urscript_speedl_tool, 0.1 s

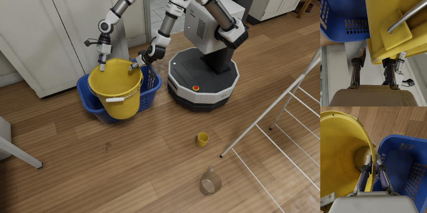R -334 707 802, -22 80 -56, -70 27 66, 7. L -144 706 804, -58 74 33, -72 -28 -64, 40. Camera 1254, 0 80 60, 100 0 0

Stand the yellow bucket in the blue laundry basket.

speedl(in_tool([0.000, 0.000, 0.000, 0.00, 0.00, 0.00]), a=5) # right
rq_move(255) # right
speedl(in_tool([-0.002, 0.001, -0.040, 0.00, 0.00, 0.00]), a=5) # left
rq_move(148) # left
